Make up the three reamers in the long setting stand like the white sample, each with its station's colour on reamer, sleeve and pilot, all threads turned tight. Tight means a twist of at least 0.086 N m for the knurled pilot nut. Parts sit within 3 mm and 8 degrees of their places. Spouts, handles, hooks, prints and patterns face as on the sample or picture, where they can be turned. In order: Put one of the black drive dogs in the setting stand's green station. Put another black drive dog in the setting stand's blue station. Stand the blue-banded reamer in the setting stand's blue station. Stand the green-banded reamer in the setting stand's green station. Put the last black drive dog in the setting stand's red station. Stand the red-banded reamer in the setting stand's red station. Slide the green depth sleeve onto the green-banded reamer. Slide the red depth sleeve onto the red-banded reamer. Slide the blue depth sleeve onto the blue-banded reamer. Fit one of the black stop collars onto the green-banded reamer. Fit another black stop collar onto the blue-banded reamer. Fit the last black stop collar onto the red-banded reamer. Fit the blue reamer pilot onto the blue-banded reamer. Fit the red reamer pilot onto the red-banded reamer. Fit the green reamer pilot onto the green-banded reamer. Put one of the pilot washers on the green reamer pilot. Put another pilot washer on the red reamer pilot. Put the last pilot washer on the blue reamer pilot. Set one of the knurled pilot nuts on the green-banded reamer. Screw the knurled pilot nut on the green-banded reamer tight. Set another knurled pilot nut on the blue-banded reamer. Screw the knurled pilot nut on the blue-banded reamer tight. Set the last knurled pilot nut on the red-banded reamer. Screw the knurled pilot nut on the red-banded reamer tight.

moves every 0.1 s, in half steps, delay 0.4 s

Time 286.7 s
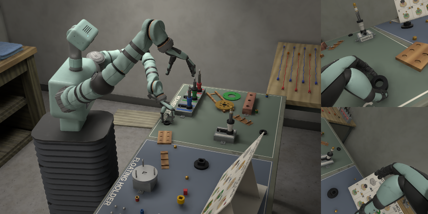C529 R513645577500600500600500491080t513490603i518589604m503590605e437650571 L499759674485586452405500530022t513485605i513438605m505463562e463696769

Lm500500497
L498494501
L498482501
L498464501m500500498
L498438501
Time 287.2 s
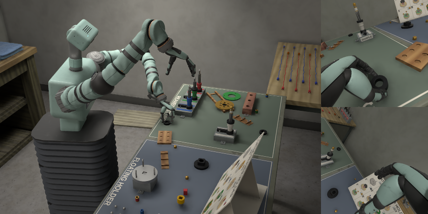C529 R513645577500600500600500491080t513490603i518589604m503590605e437650571 L499759674485586452405500530020t513484604i513439605m505463557e463696769

L498418501
L498408501m500499498
L496406501e488426501
L496406501
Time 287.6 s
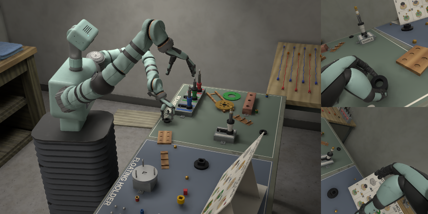C529 R514645577500600500600500491080t513490603i518589604m503590605e437650571 L499754674485586452405500530020t513484604i513439605m505463555e463693770

L498404501
L501406502500498500500
L503408505500496500500
L515414517500486500500
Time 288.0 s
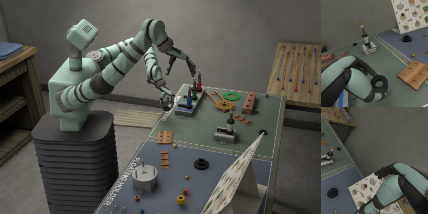C529 R513645577500600500600500491080t513490603i518589604m503590605e437650571 L499732675485586452405500530021t513484604i513439605m505462553e460675771

L528422530500476500500
L539448537500468500500
L542474543500464500500
L545488544500464500500
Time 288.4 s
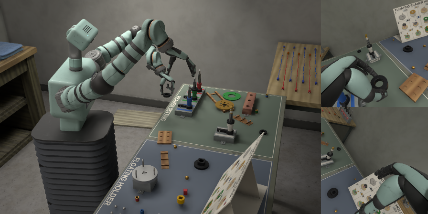C529 R514645577500600500600500491080t513490603i518589604m503590605e437650571 L500715676487587452404500527021t513484604i513439605m505462553e456666772

L545494544500464500500
L544498542502462499500
L542498543502462499500e503490489
L542498543501464498500
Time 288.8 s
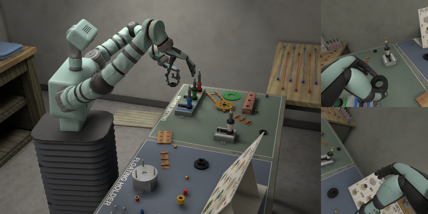C529 R513645577500600500600500491080t513490603i518589604m503590605e437650571 L511706685500586450400500500021t513484604i513439605m505462553e452660773

L542496541499464498500
L542498541500464500500
L538502535502468499500t502489498
L525520524502478499500
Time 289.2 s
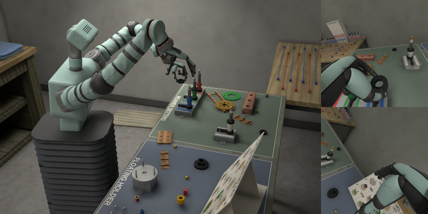C529 R514645577500600500600500491080t513490603i518589604m503590605e437650571 L521706695514587452404500472021t513484604i513439605m505462553e452659772

L512538513499488498500
L502530506
hold
hold
